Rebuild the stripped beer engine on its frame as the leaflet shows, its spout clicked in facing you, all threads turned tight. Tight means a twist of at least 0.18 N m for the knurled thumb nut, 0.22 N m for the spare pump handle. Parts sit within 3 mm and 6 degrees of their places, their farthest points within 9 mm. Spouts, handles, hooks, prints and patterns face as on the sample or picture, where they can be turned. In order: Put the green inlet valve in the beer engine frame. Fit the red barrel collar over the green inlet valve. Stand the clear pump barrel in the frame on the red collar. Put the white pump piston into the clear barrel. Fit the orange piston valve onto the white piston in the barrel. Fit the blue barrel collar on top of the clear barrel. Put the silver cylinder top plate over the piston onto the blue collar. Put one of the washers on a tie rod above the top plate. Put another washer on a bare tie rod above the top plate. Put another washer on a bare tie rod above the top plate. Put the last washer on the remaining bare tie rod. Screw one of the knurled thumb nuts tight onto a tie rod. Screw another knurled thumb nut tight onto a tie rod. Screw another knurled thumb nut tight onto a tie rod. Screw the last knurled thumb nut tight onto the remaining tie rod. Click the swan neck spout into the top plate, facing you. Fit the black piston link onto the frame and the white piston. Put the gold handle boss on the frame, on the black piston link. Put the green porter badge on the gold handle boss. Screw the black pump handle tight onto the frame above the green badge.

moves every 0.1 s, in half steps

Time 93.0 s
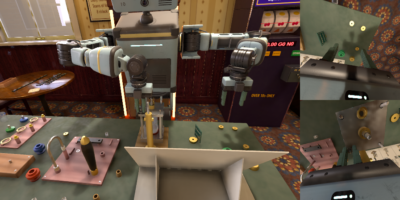C528 R485599408499600501599501488016e413535429 L594600416501600501599500490069e641540475

R500504500500500500510
hold
hold
hold
R500498500
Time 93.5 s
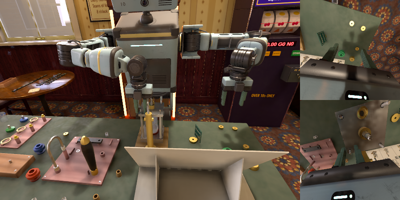C528 R485600408499600501599501488026e413536429 L594600416501600501599500490069e641540475

R500490500
R500478500
R495462496498498499500
R489452494
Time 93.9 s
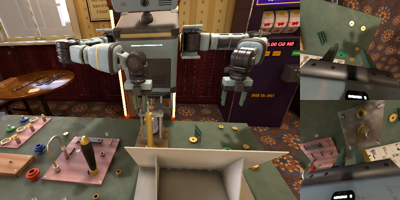C528 R485594407499600500599501489026e412533429 L594600416501600501599500490069e641540475

R479462488496494499500
R466482482492490497500
R451510475489488496500
R440532467487484495500
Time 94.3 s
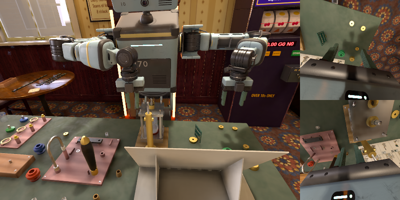C528 R476592403502600494600498496026e405531432 L594600416501600501599500490069e641540475

R428552463485480495500
R421560458480478495500
R417562457480478495500e432530538
R417562457480478497500e435528541
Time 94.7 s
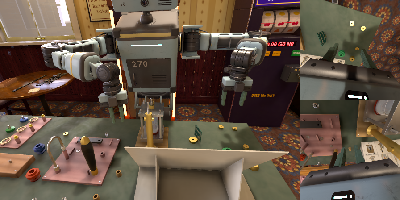C528 R459605394508598481599495514026e390538439 L594600416501600501599500490069e641540475

R417564457480478497500e441532541
R419564458480478497500
R420560456479480499500
R423558459479482499500
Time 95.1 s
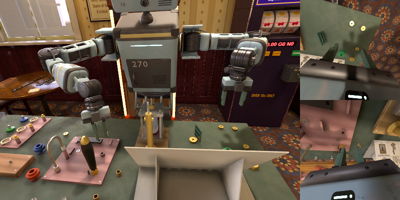C528 R441619384513594468595497530026e378546448 L594600416501600501599500490069e641540475

R435550467483484501500
R448538474487486502500
R464526481491492501500
R479516488494496500500
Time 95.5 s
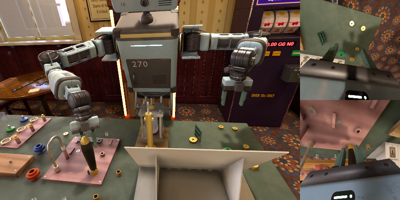C528 R431627379516591461592500539026e373550453 L594600416501600501599500490069e641540475

R491506495
hold
hold
hold
R503508497
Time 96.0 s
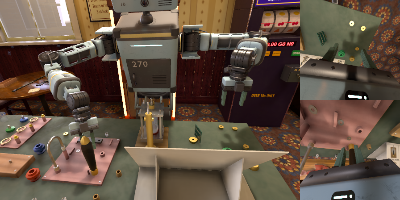C528 R430627379516590461592500539026e373551454 L594600416501600501599500490069e641540475

R504516493
R505530485
R507540479
R509546480
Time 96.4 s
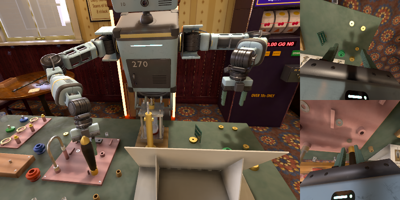C528 R431635375516590461592500539026e376554451 L594600416501600501599499490069e641540475

R509546480
R506538483
R504528489
R504518493
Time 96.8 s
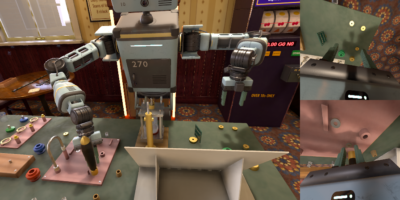C528 R433642372516590461592500539026e381559448 L594600416501600501599499490069e641540475

R502514494
hold
hold
hold
R501504498500500500486
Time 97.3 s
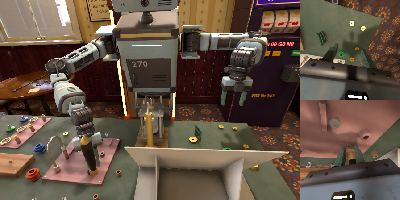C528 R433643371516590460592500539026e382560448 L594600416501600501599500490069e641540475

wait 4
R500504500500500500496
hold
hold
R494504506
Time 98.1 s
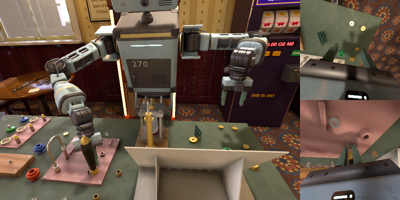C528 R433643371517590460592500539016e382560448 L594600416501600501599500490069e641540475

R487504513
R482504517
R477502518
R475502519
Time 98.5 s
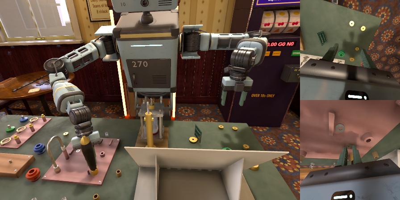C528 R430643374517590460592500539016e378559450 L594600416501600501599500490069e641540475

R477502518
R480502516e485490512
R485502514
R491502508
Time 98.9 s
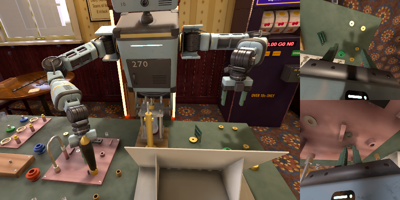C528 R425643377517590460592500539016e375558453 L594600416501600501599500490069e641540475

R497502501500500500511
hold
R496502499
hold
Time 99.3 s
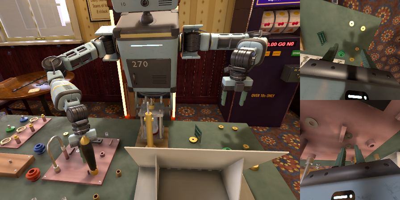C528 R426643378517590460592500539026e375558454 L594600416501600501599500490069e641540475

R496500499
R496494499502500501500
R498488499504500501500
R497478501516500508500
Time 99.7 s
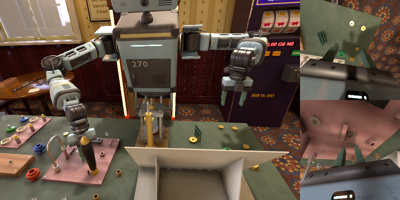C528 R425642377516591461592500539027e375557454 L594600416501600501599500490069e641540475

R497474508531500515500
R497472509540500518500
R494476511545500517500
R495478509537500515500
